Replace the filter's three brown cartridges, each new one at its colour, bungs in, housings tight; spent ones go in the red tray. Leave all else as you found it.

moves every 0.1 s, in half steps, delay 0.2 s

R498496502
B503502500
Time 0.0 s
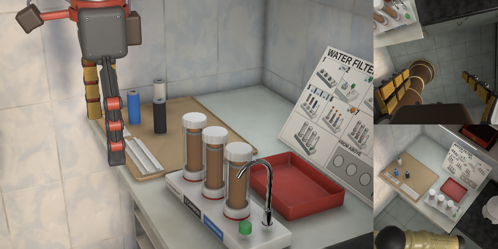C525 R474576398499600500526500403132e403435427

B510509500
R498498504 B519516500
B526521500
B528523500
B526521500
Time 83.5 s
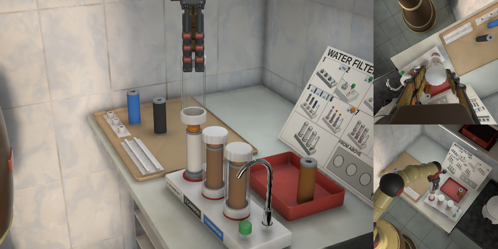C525 R502586515500600500502500600054e426449485

hold
R498512498
R498528498
R498538498
R500540498
R498550498
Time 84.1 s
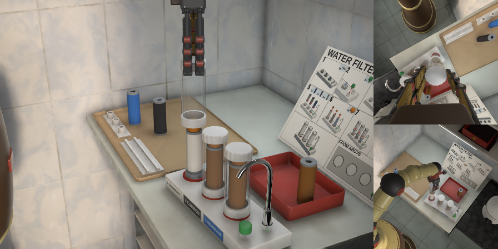C525 R502589515500600500502500600054e427451486

R498558498
R498562496
R498562496
R498562498
R498558498
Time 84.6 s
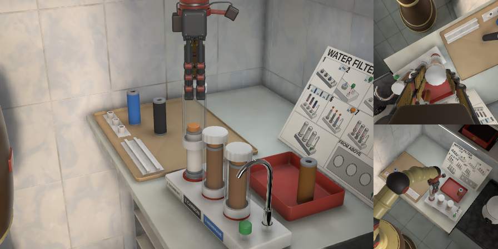C525 R503604515500600500502500600054e434459488

R496542498
R496526496
R498514496
R498512498
hold
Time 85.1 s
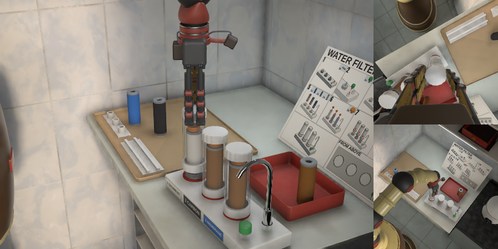C525 R502618515500600500502500600054e440467490

hold
R498496496
hold
R498496496500508500500
R498496496500548500500
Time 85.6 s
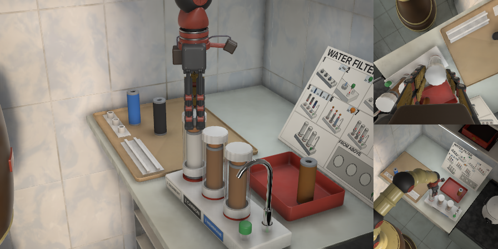C525 R503620515500600500502500600054e441468491

R498496496500590500500
R498498496500608500500
R498498496500612500500
R498498496500614500500
R498498496500614500500
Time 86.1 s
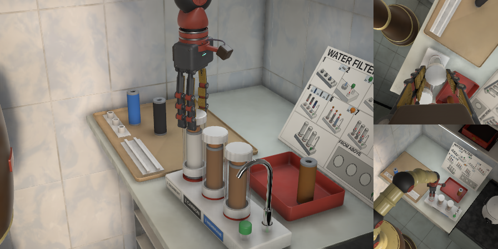C525 R502620515500600500562500578054e441468491

R498498496500612500500
R498498496502612500500
R498498498502614500500
R498498498502614500500
R498498498500612500500
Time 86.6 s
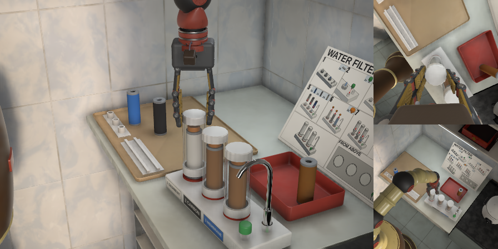C525 R502620515500600499599500484054e441468491

R498498498500612500500
R498498498502614500500
R498498498502614498500
R500498496500614498500
R500498496500608500500
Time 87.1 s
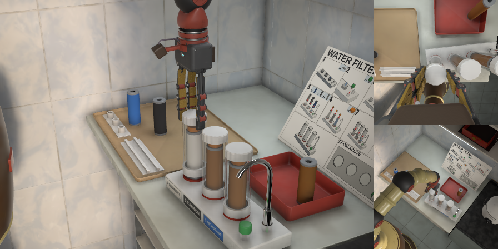C525 R502621515499600499534499406054e441469491

R500496496500582500500
R500496496500554498500
R500496496500540498500
R500496496500538498500
R500496496500536498500
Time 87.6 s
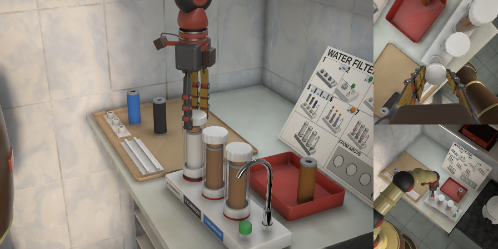C525 R502621516499600499459499409054e441469491

R500496496500536498500
R500496496500538498500
R500496496500538498500
R500496496500538498500
R500496496500536498500
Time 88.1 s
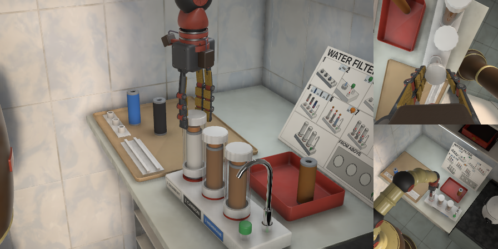C525 R502621516499600500430499429054e441469491

R498496494500536498500
R498496494500538498500
R498496494500538498500
R498496494500536498500
R498496494500536498500
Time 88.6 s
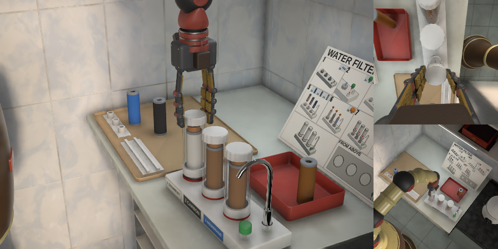C525 R502621516499600500410499457054e441469491

R498496496500538498500
R498496496500538498500
R498496494500536498500
R498496494500536498500
R498496494500538498500
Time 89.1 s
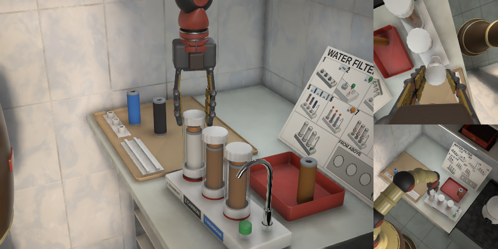C525 R502621516499600500400499491054e441469491

R498496494500538498500
R498496494500538498500
R498496496500536498500
R498496496500542498500
R498496494500568498500
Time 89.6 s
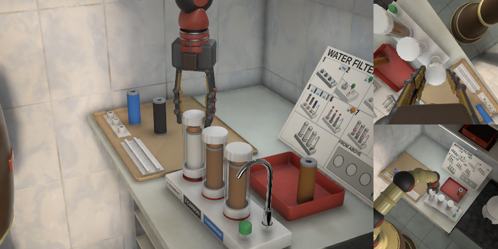C525 R502621516499600500404499526054e441469491

R498496494500588498500
R498496496500564500500
hold
hold
hold
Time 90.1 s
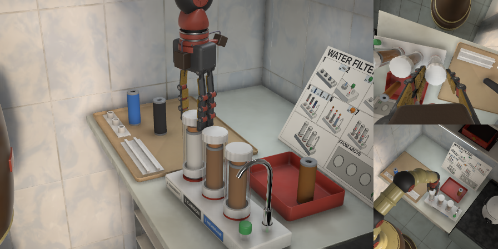C525 R502621516500600501432499573054e441468491

R496498496500496500514
R496498496500492500512
R496498496500476500500
R496498494500456500500
R496498494500424500500
R496498494498396498500
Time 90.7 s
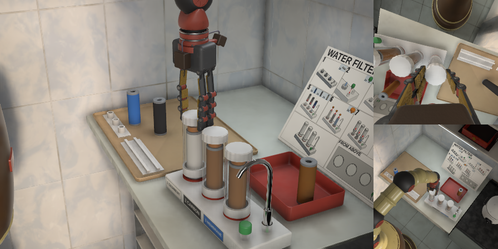C525 R502621516500600501426499568054e441468491

R496498494500382498500
R496498494500380498500
R498498494498380498500
R498496498498380498500
R498496500500380500500
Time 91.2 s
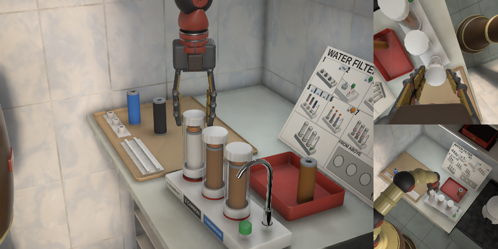C525 R502621515499600501401500483060e441468491

R498496498500382500500
R500496496500382500500
R500496496500382500500
R500496498500382500500
R498496498500382498500
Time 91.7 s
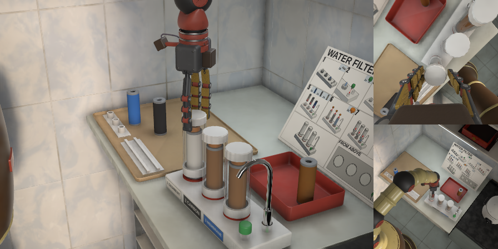C525 R502621515499600500472500404066e441468491

R498496498500382498500
R498498498500382500500
R498498498500382500500
R500496498500384500500
R498496498500384498500
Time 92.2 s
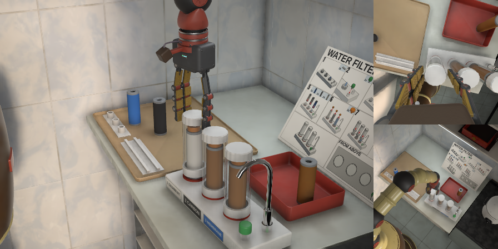C525 R502621515500600500574500432066e441468491

R498496498500382498500
R496496498500382500500
R500496498500382500500
R500498498500382500500
R498498498500382498500
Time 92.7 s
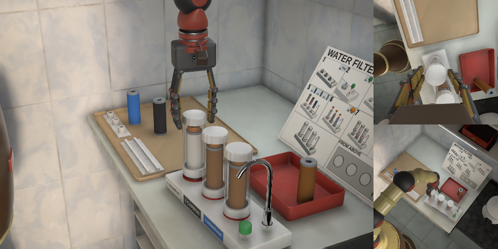C525 R502621515500600500594500535066e441468491

R496496498500382498500
R496496498500390500500
R498496498500432500500
R500496498500476500500
hold
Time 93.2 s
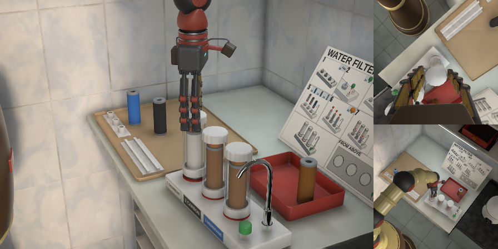C525 R502621515500600500512500599066e441468491

R498496498
hold
hold
hold
hold
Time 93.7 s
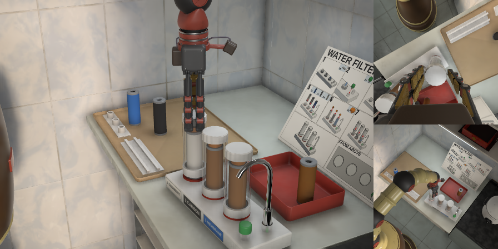C525 R502621515500600500502500600066e441468491

R498498498
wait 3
R498496498500504500460
R498496498500508500460
R498496498500520500460
R498496498500538500500
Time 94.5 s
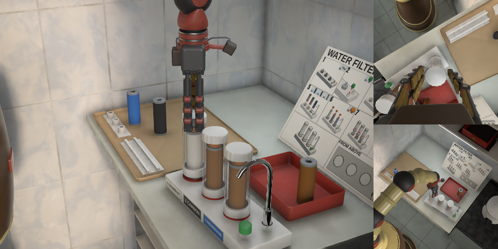C525 R502621515500600500504500600066e442468491

R498496496502570500500
R498498496502600500460
R498498498500616500460
R498498498500618500490
R498498498500618500490
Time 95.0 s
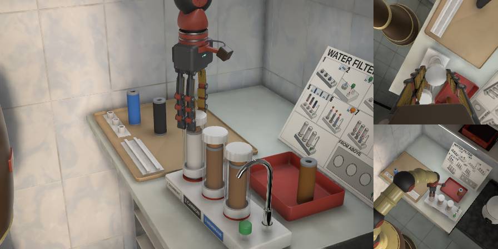C525 R502621515500600500561500579055e442468491

R500498498500620500490
R498498496500620500500
R498498496502618500500
R498498496502618500500
R498498496502620500500
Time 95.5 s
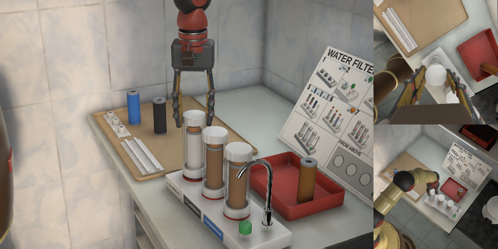C525 R502621515500600499598500480054e442468492

R498498496502620500500
R498498496502618500500
R498498496502618500500
R498498496502614500500
R498498496502586500500
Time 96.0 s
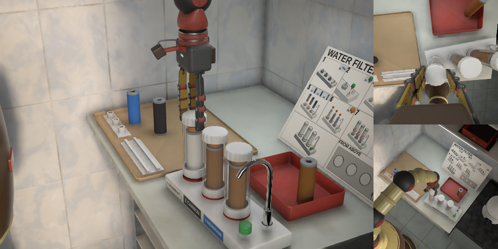C525 R502621515500600499526499403054e442468492

R498498496502556500500
R498498496502542500500
R498498496502540500500
R498498496502540500500
R498498496502540500500
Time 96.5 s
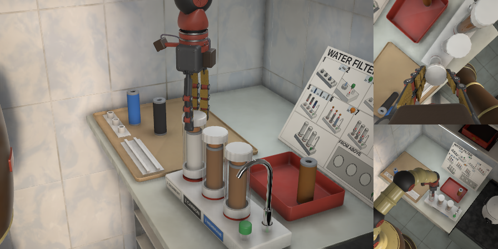C525 R502621515500600499461499408054e442468492

R498498496502538500500
R498498496502538500500
R498498496502540500500
R498498496502540500500
R498498496502538498500
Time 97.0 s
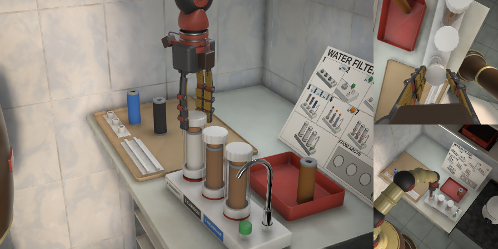C525 R502621515499600499431499428054e442468492

R496498496502538498500
R498498496500540498500
R498498496500540498500
R496498496502540498500
R496498496500538498500
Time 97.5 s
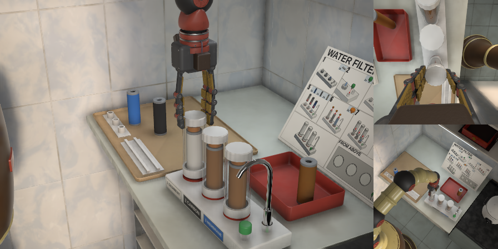C525 R502621515499600500409499458054e442468491

R496498496500538498500
R496498496500540498500
R496498496500540498500
R498498496500538498500
R498498498500538498500
